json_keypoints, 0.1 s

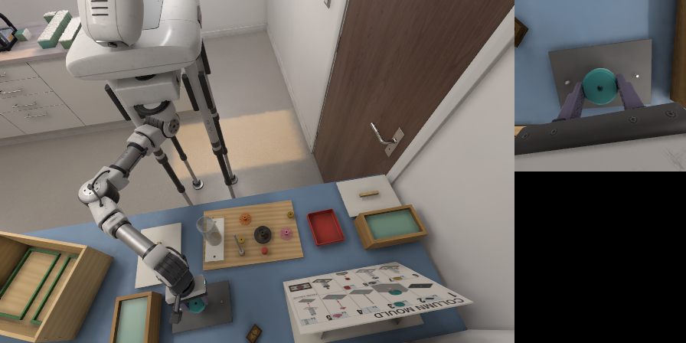R 888 81 73, 29 3 -96, 13 -99 0, 51. Base. Camera 984 314 932, -55 3 -83, 15 99 -5
{"arm": {"points": [853.1, 77.1, 187.6, 883.2, 116.1, 72.6, 892.5, 46.2, 72.9]}, "base": [0.0, 0.0, 0.000]}

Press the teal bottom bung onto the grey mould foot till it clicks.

{"arm": {"points": [853.1, 77.1, 186.7, 884.2, 111.5, 71.9, 892.2, 51.0, 72.1]}, "base": [0.1, 0.0, 0.000]}
